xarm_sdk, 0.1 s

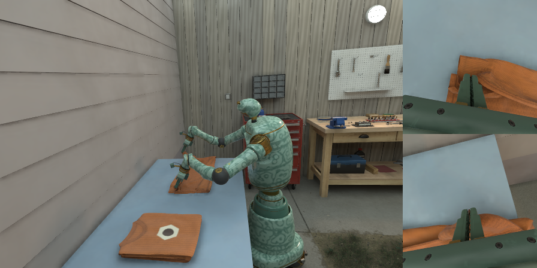R 696 -228 124, 51 0 -86, 1 -100 1, 4. L 649 226 39, 47 2 -88, 0 -100 -2, 3. Base. Camera 269 1466 723, 14 -96 -25, -99 -13 -7
right.set_servo_cartesian([696.2, -228.4, 124.3, 179.6, -30.6, 1.0])
right.set_gripper_position(35)
left.set_servo_cartesian([648.9, 226.5, 39.1, -179.0, -28.4, -0.2])
left.set_gripper_position(20)
base.move(0.0, 0.0, 0.0)

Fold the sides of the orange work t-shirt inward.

right.set_servo_cartesian([661.2, -229.4, 114.1, 179.7, -30.4, 0.9])
right.set_gripper_position(50)
left.set_servo_cartesian([644.8, 227.1, 37.4, -179.0, -28.4, -0.2])
left.set_gripper_position(0)
